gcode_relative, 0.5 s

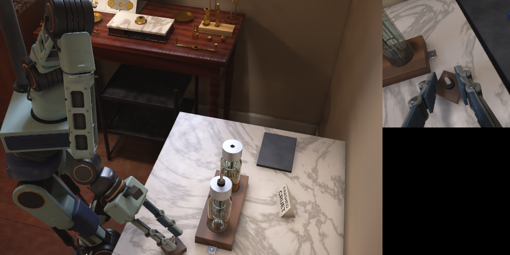R 358 -442 914, 69 -31 -65, -42 -91 0, 34. Base. Camera 338 -1117 1869, 8 75 -66, 100 -10 1

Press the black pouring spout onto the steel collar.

G91 G1 X0.3 Y-0.4 Z-1.8 A0.0 B0.0 C0.0 S0.0
